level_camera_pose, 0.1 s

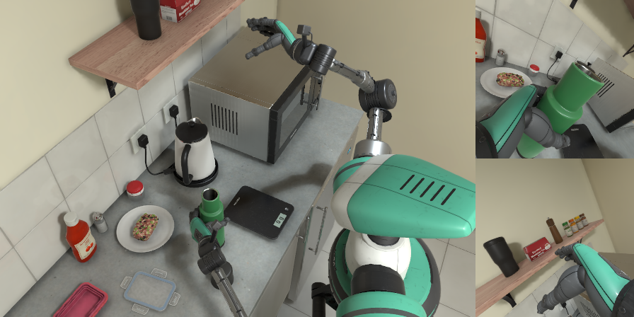R 32 638 1086, -94 31 16, 6 -32 94, 96, tips 15 -12 123, 21 106 124, 4 106 125, -13 107 122, -28 104 102. L -85 1143 857, 43 41 81, 88 0 -47, 80, tips 15 1 124, 21 -93 126, 4 -94 125, -12 -94 122, -28 -97 106. Camera 1280, 0 72 70, 100 1 0
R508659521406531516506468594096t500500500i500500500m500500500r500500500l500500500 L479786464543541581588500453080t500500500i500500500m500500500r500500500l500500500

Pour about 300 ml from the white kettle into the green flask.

L479786464543541581588500453058t500487500i500511500m500512500r500512500l501507503
